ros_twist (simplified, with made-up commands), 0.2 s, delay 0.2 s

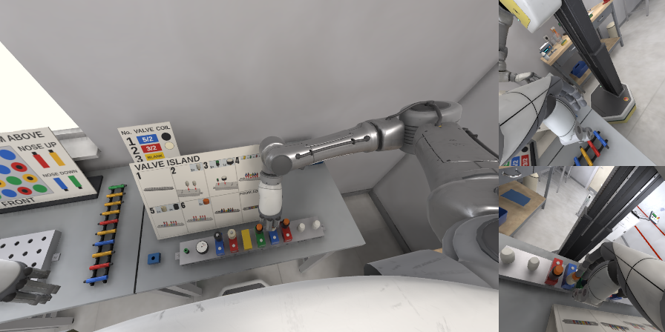R 360 -132 115, 6 -2 -100, -96 28 -6, 26, tips 15 29 134, 25 69 134, 7 73 135, -11 43 71. L 255 465 202, 0 0 -100, 36 93 0, 45, tips 14 -20 134, 26 -81 136, 6 -81 135, -11 -44 71. Base. Head -11 54. Camera 123 -11 753, 57 -11 -81, -19 -98 0

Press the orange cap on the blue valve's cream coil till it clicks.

right_twist: {linear: {x: -0.005, y: -0.001, z: 0.011}, angular: {x: 0.00, y: 0.00, z: 0.00}}
right_gripper: {position: 0.032}
right_thumb: {thumb_x: 0.000, thumb_y: 0.000, thumb_z: 0.000}
right_index: {index_x: 0.001, index_y: 0.005, index_z: 0.000}
right_middle: {middle_x: 0.000, middle_y: 0.000, middle_z: 0.000}
right_ring: {ring_x: 0.000, ring_y: 0.000, ring_z: 0.000}
left_twist: {linear: {x: 0.000, y: 0.000, z: 0.000}, angular: {x: 0.00, y: 0.00, z: 0.00}}
left_gripper: {position: 0.045}
left_thumb: {thumb_x: 0.000, thumb_y: 0.000, thumb_z: 0.000}
left_index: {index_x: 0.000, index_y: 0.000, index_z: 0.000}
left_middle: {middle_x: 0.000, middle_y: 0.000, middle_z: 0.000}
left_ring: {ring_x: 0.000, ring_y: 0.000, ring_z: 0.000}
cmd_vel: {linear: {x: 0.000, y: 0.000}, angular: {z: 0.00}}
head: {pan: 0.00, tilt: 0.00}
